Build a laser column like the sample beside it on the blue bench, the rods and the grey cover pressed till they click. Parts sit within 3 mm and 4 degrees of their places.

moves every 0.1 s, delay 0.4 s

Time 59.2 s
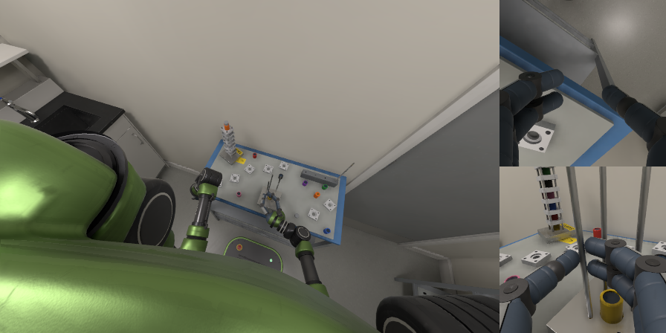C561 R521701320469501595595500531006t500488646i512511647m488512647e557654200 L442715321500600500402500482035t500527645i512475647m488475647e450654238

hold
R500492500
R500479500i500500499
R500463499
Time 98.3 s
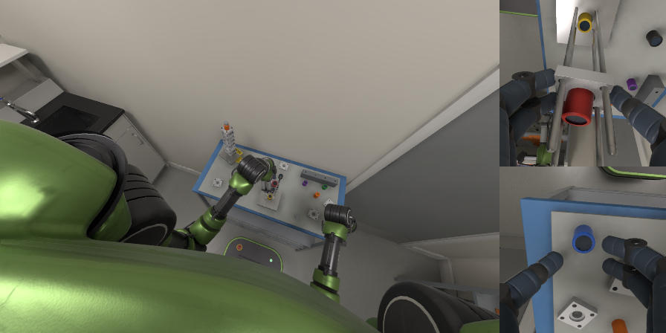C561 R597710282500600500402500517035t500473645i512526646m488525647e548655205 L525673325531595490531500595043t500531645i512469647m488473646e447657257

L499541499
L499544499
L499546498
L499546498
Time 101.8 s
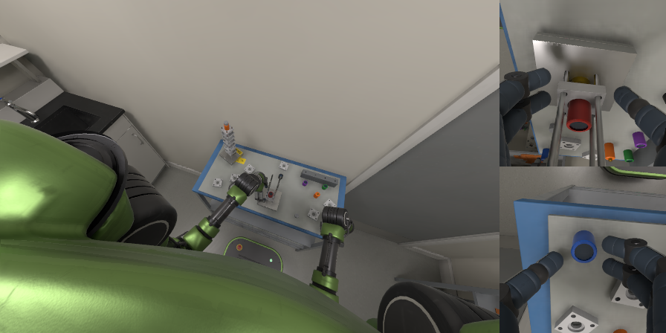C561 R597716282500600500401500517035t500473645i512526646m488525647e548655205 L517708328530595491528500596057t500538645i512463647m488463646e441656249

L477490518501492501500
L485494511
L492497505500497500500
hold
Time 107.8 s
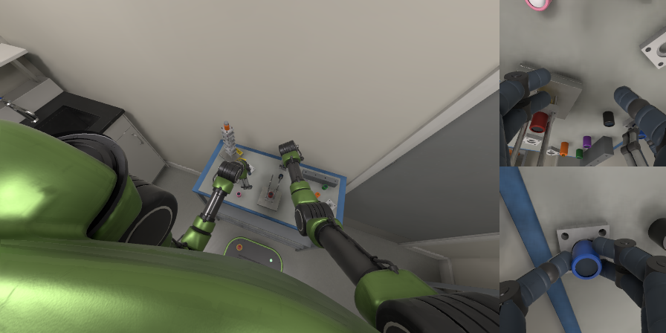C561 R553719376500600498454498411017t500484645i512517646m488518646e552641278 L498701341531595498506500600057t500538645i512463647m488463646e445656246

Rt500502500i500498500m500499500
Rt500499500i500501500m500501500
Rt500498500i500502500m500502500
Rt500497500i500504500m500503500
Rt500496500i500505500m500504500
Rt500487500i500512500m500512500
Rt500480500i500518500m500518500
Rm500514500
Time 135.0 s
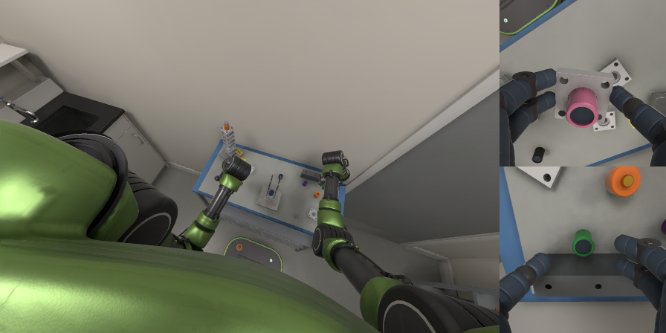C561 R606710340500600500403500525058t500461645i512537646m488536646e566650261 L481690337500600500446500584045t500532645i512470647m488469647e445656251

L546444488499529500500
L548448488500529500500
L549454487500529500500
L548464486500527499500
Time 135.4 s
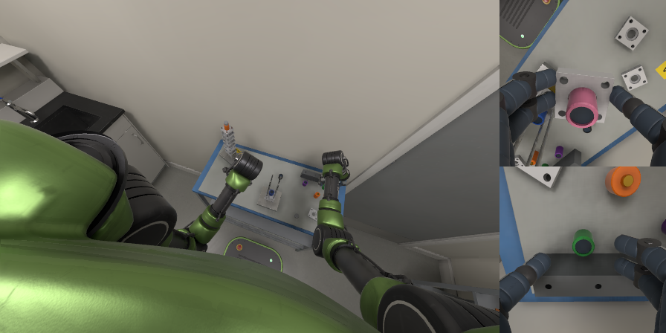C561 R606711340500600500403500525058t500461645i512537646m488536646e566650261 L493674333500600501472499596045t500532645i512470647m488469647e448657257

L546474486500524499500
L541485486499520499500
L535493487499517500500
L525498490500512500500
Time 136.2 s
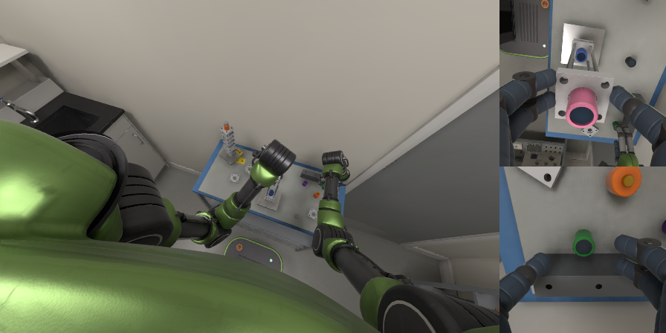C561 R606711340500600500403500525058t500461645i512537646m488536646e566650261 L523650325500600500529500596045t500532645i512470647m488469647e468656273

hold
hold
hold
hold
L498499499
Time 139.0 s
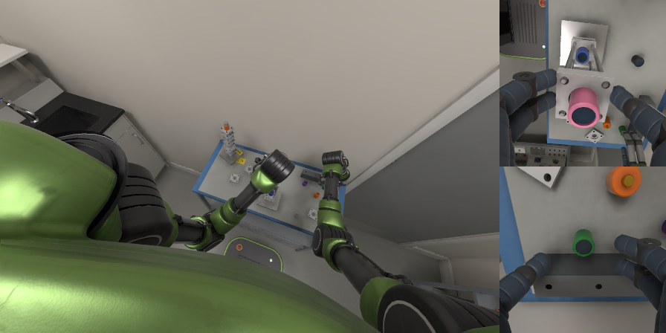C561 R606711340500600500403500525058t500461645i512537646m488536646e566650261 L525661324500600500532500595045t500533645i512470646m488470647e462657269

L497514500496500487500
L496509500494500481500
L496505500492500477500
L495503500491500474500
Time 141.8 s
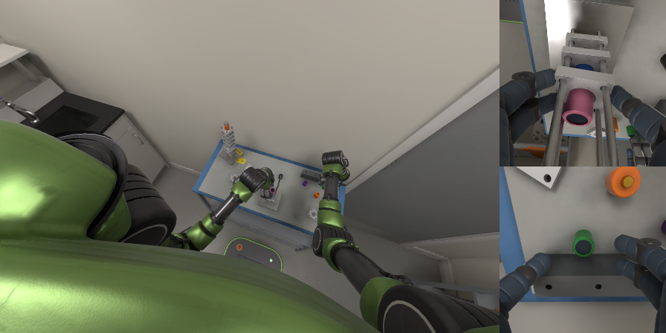C561 R606711340500600500403500525058t500461645i512537646m488536646e566650262 L525694325530595490532500595043t500532645i512469646m488473644e443657253

Lt500502500i500498500m500498500
Lt500503500i500497500m500496500
Lt500504500i500496500m500495501
Lt500504500i500496500m500491503
Lm500489504
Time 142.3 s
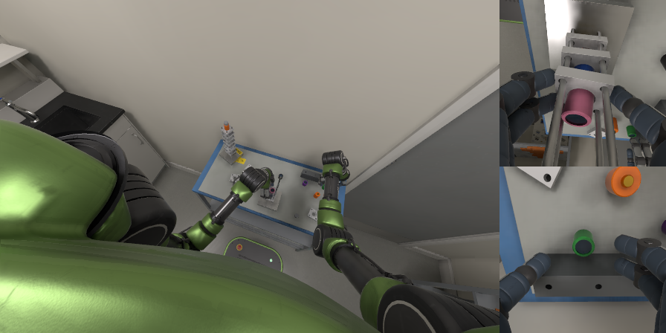C561 R606711340500600500403500525058t500461645i512537646m488536646e566650262 L525694325530595489532500595045t500533645i512468647m488473644e443657253

L499501498501500500500m500489503
Lm500496501
L498498499m500501500
L489493503
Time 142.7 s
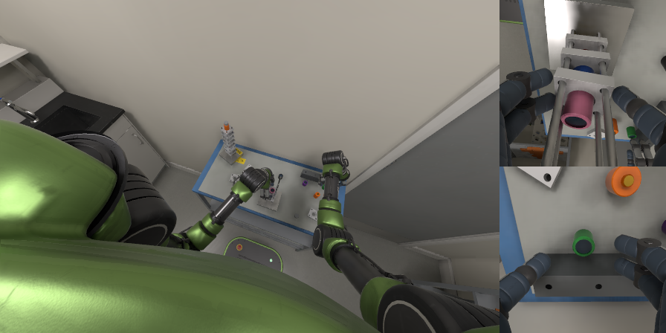C561 R606711340500600500403500525058t500461645i512537646m488536646e566650261 L524695325529595489532501595054t500537645i512464647m488467645e443656253

L478489507500499500500
L469489509498496502500
L466495510496492504500
L466504508492485506500
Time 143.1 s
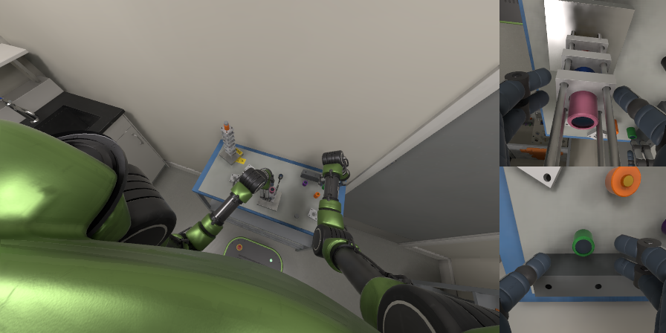C561 R606710340500600500403500525058t500461645i512537646m488536646e566650261 L524695324529595490532500595058t500538645i512463647m488462647e442656252

L467512507488478507500
L470516506485471507500
L474517505483466507500
L480516505483463505500
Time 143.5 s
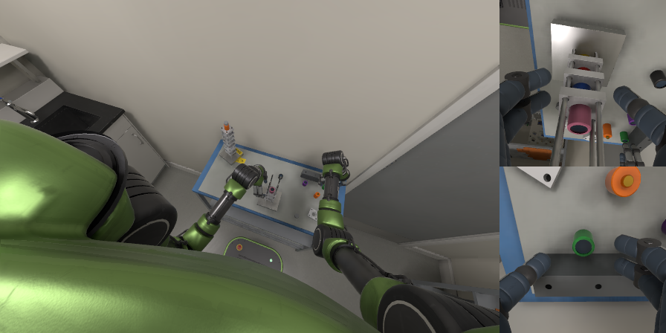C561 R606710340500600500403500525058t500461645i512537646m488536646e566650261 L515692327528595489527503596057t500538645i512463647m488463647e442656250

L485515506484461503500
L492513508486460501500
L497511510488459500500
L502509512489458499500
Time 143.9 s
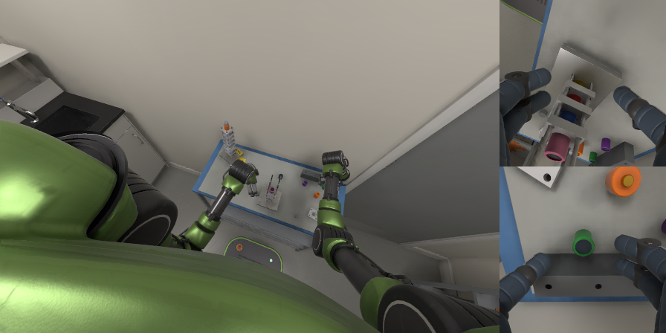C561 R606711340500600500403500525058t500461645i512537646m488536646e566650261 L505697329526595481495521598057t500538645i512463647m488463647e445656251

L505508514490458498500
L508507517491458497500
L510506519492458496500
L512505521493458496500
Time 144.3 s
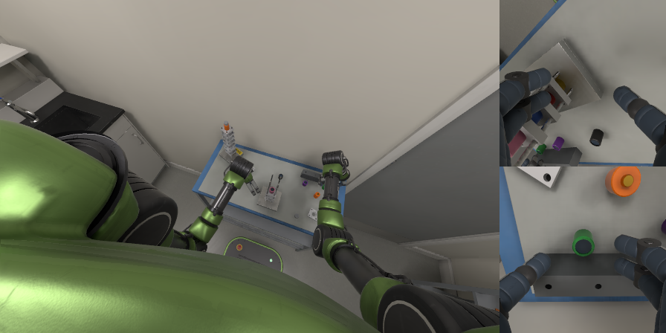C561 R606710340500600500403500525058t500461645i512537646m488536646e566650261 L503702332535592479454536581057t500538645i512463647m488463647e448657255

L514504522493458495500
L516503524493458495500
L517503525493458494500
L518502526493458494500
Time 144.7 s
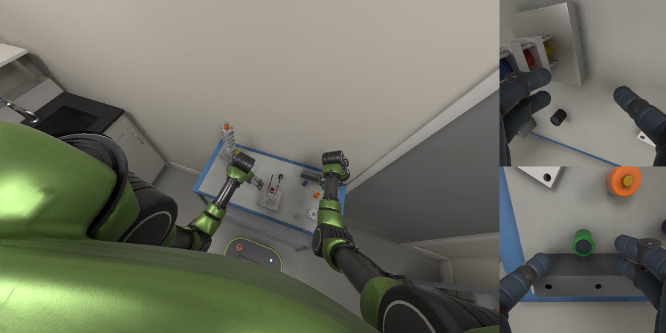C561 R606711340500600500403500525058t500461645i512537646m488536646e566650261 L505704337545589488427544552057t500538645i512463647m488463647e451657260

L518502525493458494500
L519501525493458494500
L519501524492458495500
L520500522490458495500
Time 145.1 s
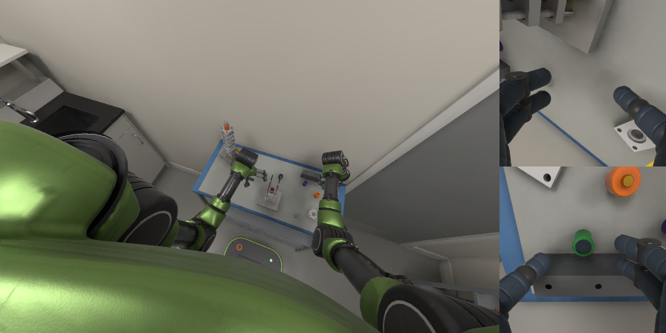C561 R606711340500600500403500525058t500461645i512537646m488536646e566650261 L511705346552585506415552504057t500538645i512463647m488463647e455657266

L522500521489458495500
L523500518488459495500
L524500515487459496500
L524500511485460497500
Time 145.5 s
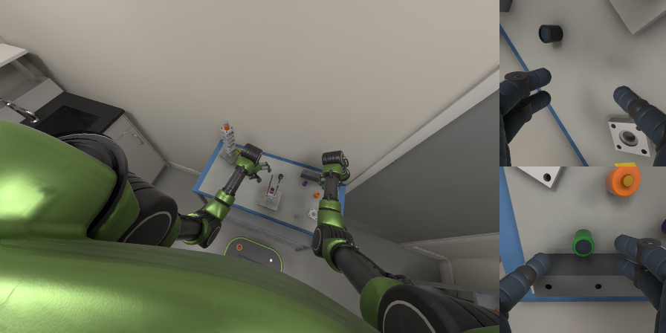C561 R606711340500600500403500525058t500461645i512537646m488536646e566650261 L517706354551583522424556467057t500538645i512463647m488463647e458657273

L525501508483460498500
L526501504482461499500
L528501500480462500500
L528501496479463502500
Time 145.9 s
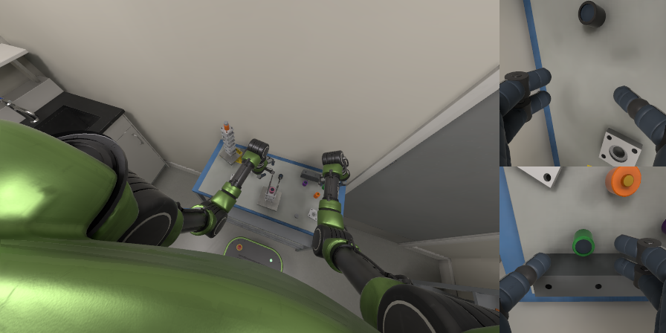C561 R606711340500600500403500525058t500461645i512537646m488536646e566650261 L525706361542584534456551426057t500538645i512463647m488463647e464655281

L528501493478464503500
L526502490478466505500
L523503489478468507500
L518504488480472509500
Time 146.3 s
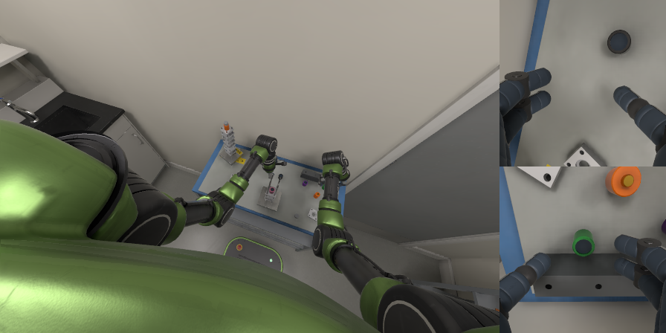C561 R606711340500600500403500525058t500461645i512537646m488536646e566650261 L532707363530590532489537408057t500538645i512463647m488463647e470652289

L514504489483476509500
L509504491487481509500
L505504493490486508500
L502503495494492505500
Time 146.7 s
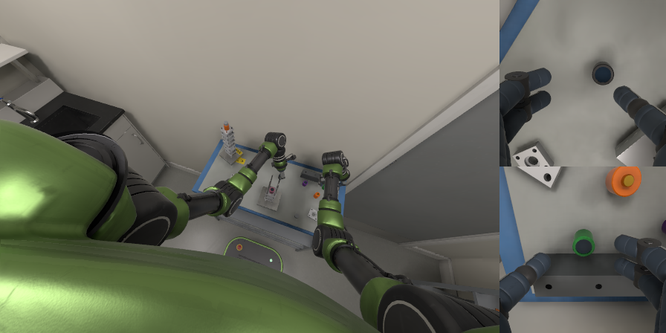C561 R606711340500600500403500525058t500461645i512537646m488536646e566650261 L542708360513598515529511405057t500538645i512463647m488463647e477647297

hold
hold
hold
L499507500500500500500t500496500i500504500m500504500
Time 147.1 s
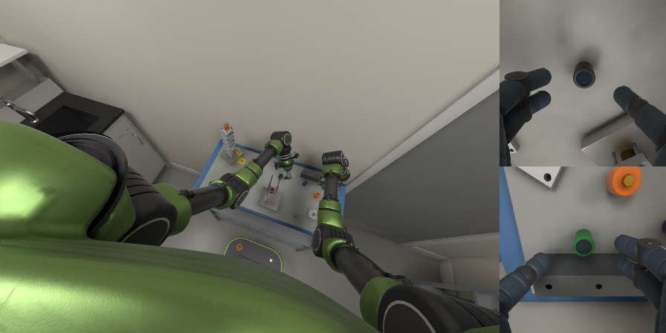C561 R606711340500600500403500525058t500461645i512537646m488536646e566650260 L545710357501600501548501413057t500538645i512463647m488463647e483643302

L499516500t500489500i500511500m500512500
L499522500t500490499i500508499m500508499
L500522499t500498500i500502500m500502500
L500519499t500497500i500502500m500503500
L500516499t500483495i500514497m500514497
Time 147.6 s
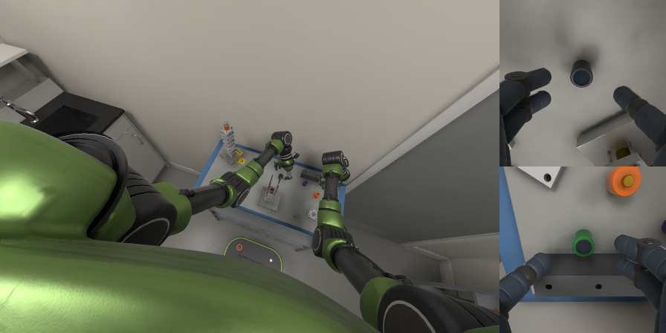C561 R606711340500600500403500525058t500461645i512537646m488536646e566650260 L545711357500600500550500413056t500537645i512464647m488464647e484642304

L499510499t500498500i500503500m500503500
L499505499t500490497i500508498m500508498
Lt500507502i500496501m500496501
Lt500505502i500497501
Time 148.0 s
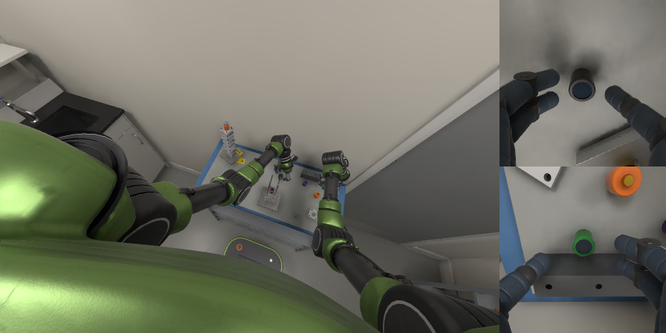C561 R606711340500600500403500525058t500461645i512537646m488536646e566650260 L545717357500600500550500413041t500529645i512471646m488471647e485640305

hold
Lt500503501
Lt500496500i500504500m500504500
Lt500495500m500508500
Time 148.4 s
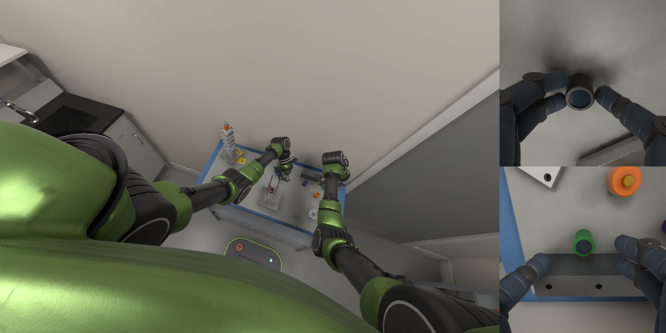C561 R606711340500600500403500525058t500461645i512537646m488536646e566650260 L545721357500600500550500413024t500520643i512479645m488479645e486639306

Lt500495500i500504500m500504500
Lt500495500i500504500m500504500
Lt500495500i500504500m500504500
Li500504500
Lt500499499i500501500m500501500
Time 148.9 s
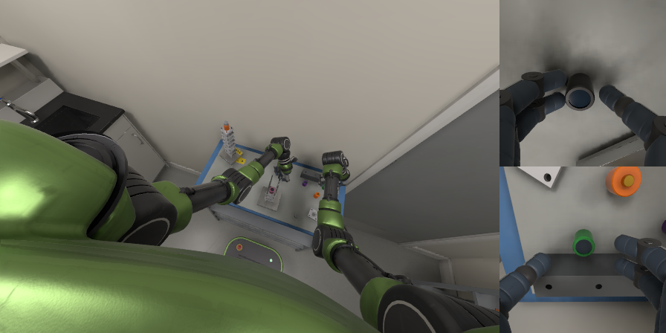C561 R606711340500600500403500525058t500461645i512537646m488536646e566650260 L545721357500600500550500413027t500523645i512478646m488478646e486639306

Lt500496498i500502499m500503499
L499495499t500495498i500503499
L499487499501501500500t500494498i500504499m500505498
L497483501503505499500
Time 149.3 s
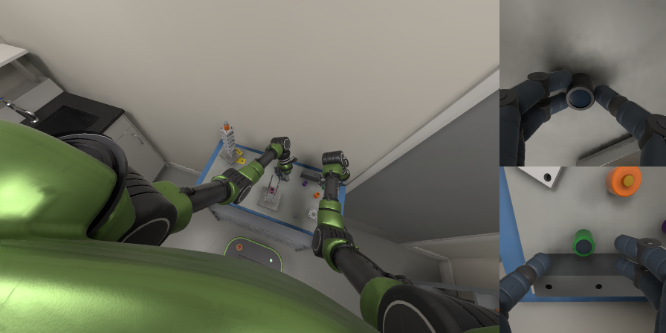C561 R606711340500600500403500525058t500461645i512537646m488536646e566650260 L545721357500600500550500413019t500518646i512482646m488482647e486639306

L495485502506512498500
L492491504509520497500
L489497506511527497500
L487500508513533497500
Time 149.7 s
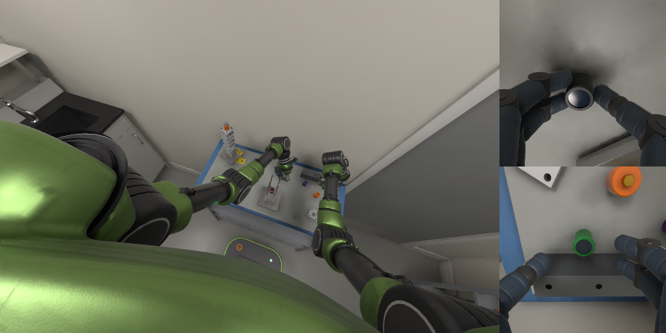C561 R606711340500600500403500525058t500461645i512537646m488536646e566650260 L545720357500600500550500413018t500517645i512482646m488482646e485640305

L486502508513536497500
L486502508513537497500
L486501508512538498500
L485501507512539499500
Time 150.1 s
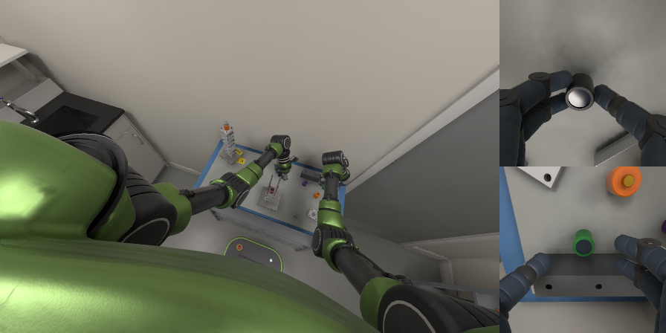C561 R606711340500600500403500525058t500461645i512537646m488536646e566650261 L543716358503600508534507406018t500517645i512482646m488483646e483642303

L485500507511539500500
L484499506510539501500
L483498505508539502500
L482497505507540502500
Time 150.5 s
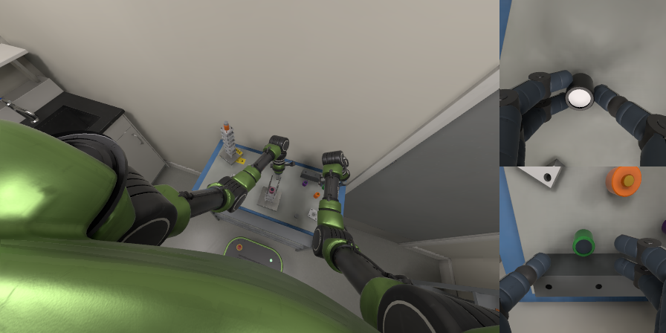C561 R606711340500600500403499525058t500461645i512537646m488536646e566650260 L539717362513597520494521402018t500517645i512482646m488483646e481645300

L480497504506540503500
L478497503505540505500
L476496503505540506500
L475496503504540507500t500494498i500505498m500505498
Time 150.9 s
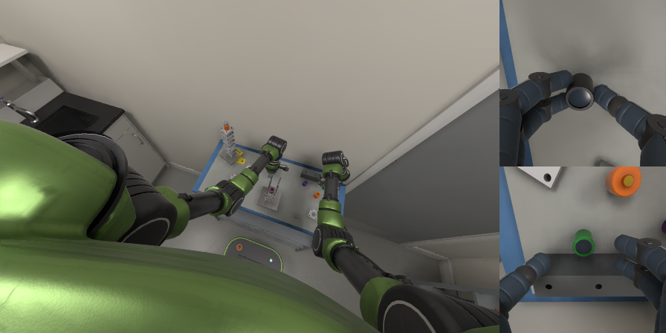C561 R606711340500600500403500525058t500461645i512537646m488536646e566650261 L534717364522595523453531417018t500517645i512482646m488483646e478647297

L473495503504539507500t500493498m500506498
L472495503503539509500i500506498
L470495503502539510500
L469495503502539511500
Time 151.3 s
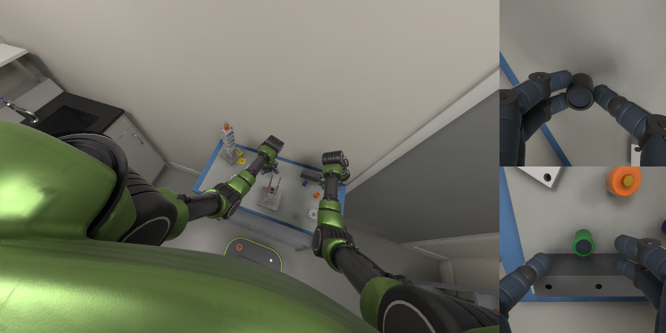C561 R606711340500600500403500525058t500461645i512537646m488536646e566650261 L529716366527594519424533443018t500517645i512482646m488483646e476648295

L468494504502539511500
L467495504501538512500
L468495504501537513500
L470495504501535513500
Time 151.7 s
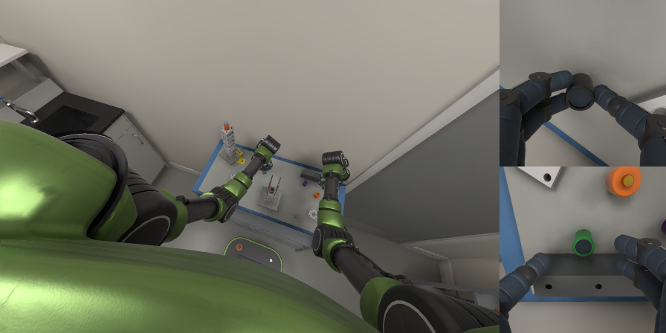C561 R606711340500600500403500525058t500461645i512537646m488536646e566650261 L520715367526596511405527483017t500517645i512483646m488483646e473650292

L473496503501531512500
L477496503501526510500
L481497502501521508500t500494499i500504499m500505499
L487497502501515506500t500496499i500503499m500504499
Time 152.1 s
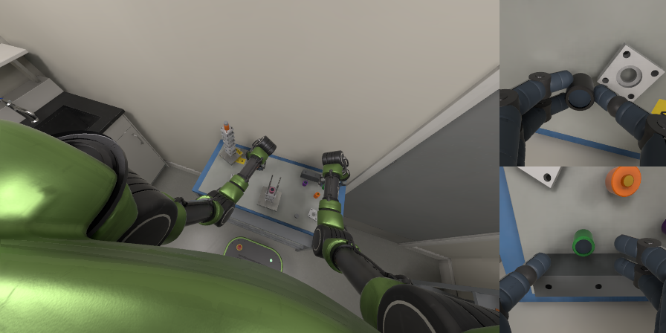C561 R606711340500600500403500525058t500461645i512537646m488536646e566650261 L508713368515599502406514531017t500517645i512483646m488483646e470652289

hold
hold
L499500499
hold
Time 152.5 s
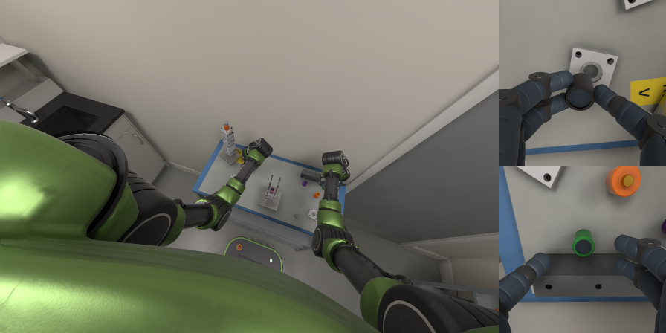C561 R606711340500600500403500525058t500461645i512537646m488536646e566650261 L500712369503600500419503559017t500517645i512483646m488483646e467653286

hold
L500505499
L500511499
L500515499
L500514499
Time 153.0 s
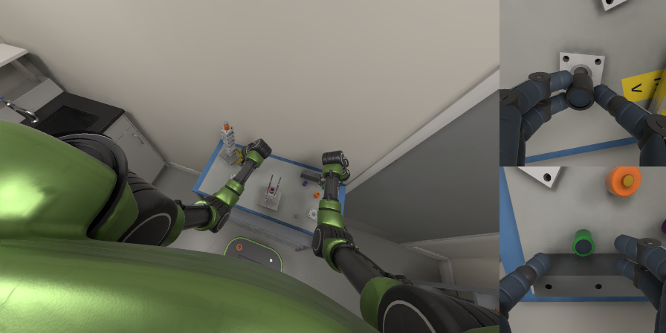C561 R606711340500600500403500525058t500461645i512537646m488536646e566650261 L498712370500600500424500565018t500517645i512482646m488483646e466654285

L500513499
L500510499
L499507499
hold
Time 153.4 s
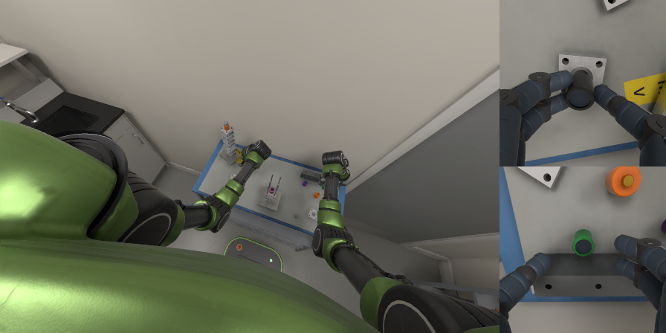C561 R606710340500600500403500525058t500461645i512537646m488536646e566650261 L498715370500600500424500565018t500517645i512482646m488483646e466654285

hold
hold
L500500499t500498499i500502499m500502499
Lt500500501i500500501m500501500
